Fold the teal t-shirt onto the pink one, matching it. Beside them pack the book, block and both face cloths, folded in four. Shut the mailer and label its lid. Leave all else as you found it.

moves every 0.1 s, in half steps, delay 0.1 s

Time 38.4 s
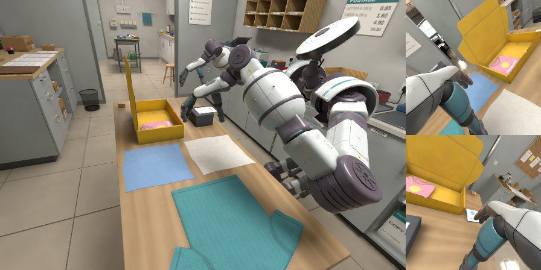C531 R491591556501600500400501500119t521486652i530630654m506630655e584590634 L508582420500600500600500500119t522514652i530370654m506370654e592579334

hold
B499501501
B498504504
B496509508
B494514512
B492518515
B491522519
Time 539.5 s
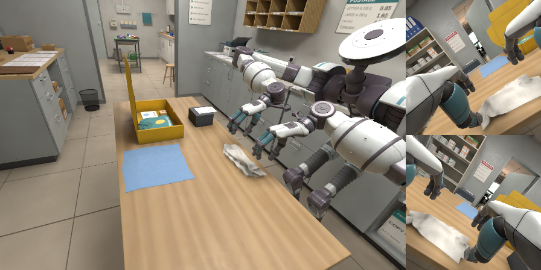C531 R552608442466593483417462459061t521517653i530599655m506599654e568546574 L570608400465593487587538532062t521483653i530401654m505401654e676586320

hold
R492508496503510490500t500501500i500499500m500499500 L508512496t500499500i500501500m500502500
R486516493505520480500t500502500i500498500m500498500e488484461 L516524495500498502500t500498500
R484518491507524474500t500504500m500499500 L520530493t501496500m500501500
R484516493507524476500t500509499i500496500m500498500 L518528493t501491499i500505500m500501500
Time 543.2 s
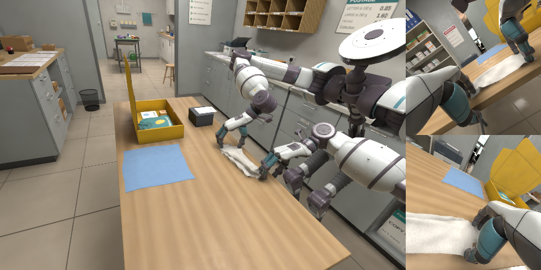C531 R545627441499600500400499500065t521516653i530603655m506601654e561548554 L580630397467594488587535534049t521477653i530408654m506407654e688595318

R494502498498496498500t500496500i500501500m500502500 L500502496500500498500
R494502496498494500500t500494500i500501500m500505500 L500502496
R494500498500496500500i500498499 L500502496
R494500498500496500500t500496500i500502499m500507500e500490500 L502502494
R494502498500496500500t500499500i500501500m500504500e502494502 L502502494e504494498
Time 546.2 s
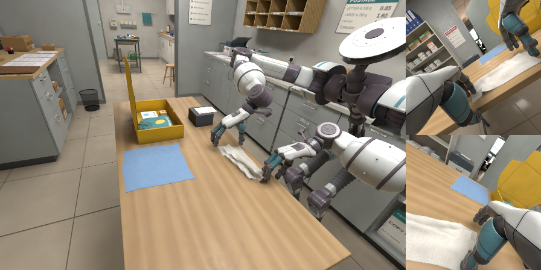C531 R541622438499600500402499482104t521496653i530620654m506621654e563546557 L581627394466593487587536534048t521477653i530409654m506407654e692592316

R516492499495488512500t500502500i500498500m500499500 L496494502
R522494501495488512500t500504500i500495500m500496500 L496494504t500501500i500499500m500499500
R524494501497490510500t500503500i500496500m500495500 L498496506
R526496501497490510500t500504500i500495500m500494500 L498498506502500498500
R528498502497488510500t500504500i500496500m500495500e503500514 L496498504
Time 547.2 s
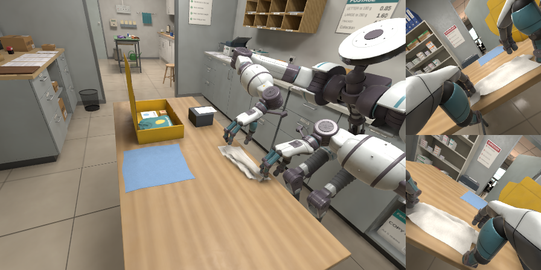C531 R552619438480598491410479463080t521507654i530607655m506608654e565547565 L580626396467594488587535534051t521477653i530406654m506407655e688592317

R520502503496494508500t500503500i500495500m500495500 L498500504
R518504505496498506500t500505500i500495500m500495500
R516506505i500496500m500495500 L498502502
R516508503498500504500t500504500i500496500m500495500e498500498 L498502502
R514510503498500504500t500504500 L500502504
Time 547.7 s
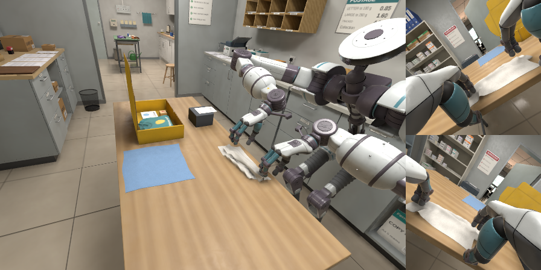C531 R557619439474596487413471460065t521514653i530599655m506600655e565549567 L579626397467594488587535534051t521477653i530406654m506407655e687593317

R514512503498500506500t500504500i500496500m500496500 L500502502
R514514505t500504500 L500502502
R512514505500500504500t500504500i500497500m500497500
R508514502498500506500t500504500i500498500 L500502502
R506516500t500504500i500498500m500498500 L498504502500500498500
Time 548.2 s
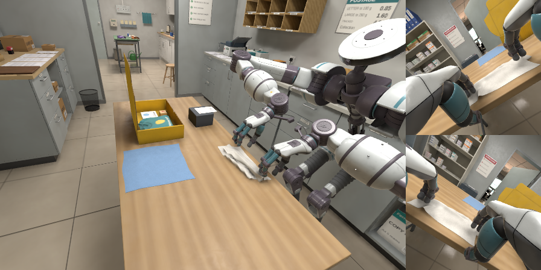C531 R560622440470594486415467460055t521519653i530594655m506595655e564551566 L579626397467594487587535534051t521477653i530406654m506407655e686594318

R504516500t500508499i500494499m500497499 L498506500
R502514502t500501500i500499500m500499500 L500506500
R500516502t500501500i500499500 L500508500
R500516500i500501500m499500500 L500510500500500498500
R500518500e498502492 L500512500
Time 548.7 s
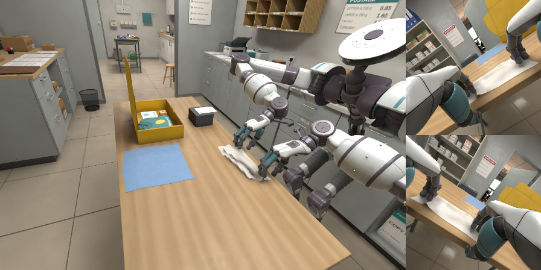C531 R561627440468594485415465461047t521524653i530591655m506592654e564555565 L579628398468594487588534534051t521477653i530406654m506407655e686594318

R500516500m500499500e498500496 L500512498502500498500
R500510500e500506496
L500504500
hold
hold
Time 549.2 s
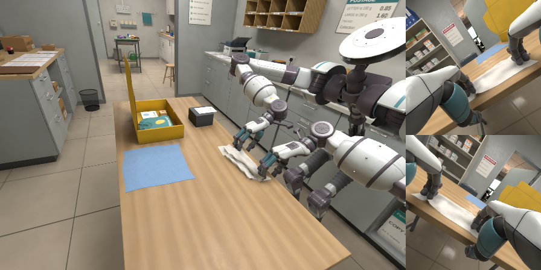C531 R561630440468594485415465461047t521524653i530591654m506592654e563556564 L579629398469594488588533534051t521477653i530406654m506406654e687594318

hold
R502500500500500502500t500502500i500499500m500499500 L502504500500500502500t500498500i500501500m500501500
R504502500498500504500t500504500 L502504500498500504500t500496500i500502500
R504502500498500506500t501516497i500491499m500495499 L504504500498500506500t501485498i500509499m500505499
R502500502498500508500t500502500i500498500m500498500 L504504502498500506500t500498500i500502500m500503500
R504500502496500508500t500501500i500497500m500496500 L504502502498500506500t500499500i500503500m500504500
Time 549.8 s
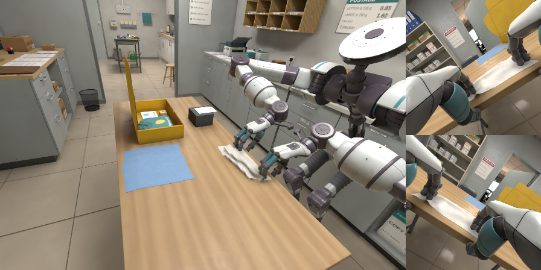C531 R562630440466593484416462461038t522531653i530588654m506590654e563557564 L579630398466593487587537533043t522471653i530409654m506407654e687595318

R504502502496500508500t499499501i500498501m500496501 L504502502498500506500t499504501i500503501m500504501
R504502502498500508500 L504502500498500506500m500504500
R504502500498500508500t500503500i500496500m500495500 L506502500498500506500i500504500m500505500
R504502500496500508500t500505499i500496499m500497499 L506504502498500508500t500501500i500504500m500505500
R504502502495500510500t501514496i500490497m500495498e498508496 L506504502498500508500i500505500m500505500e502504500
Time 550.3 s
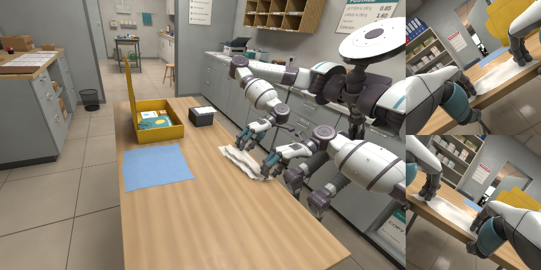C531 R563630441458589481420454462028t521534653i530582655m506583655e563560564 L580629398460590484584543532040t521473653i530415655m506412655e689597318

R504502504495500510500t500500501i500498500m500497500 L506504502498500508500m500505500
R506502502495500510500t500495502i500499501m500497501 L506504502496500508500t501491499i500505499m500503499
R506502502495500510500t500497501i500503501m500501500 L506504502496500508500t502479495i500512496m500507497
R506502502495500512500t500506498i500497499m500498499 L506502502498500508500t500498500i500504500m500504500
R506502502495500512500t500508498i500496499m500497499 L506502502498500508500t499502501m500503501
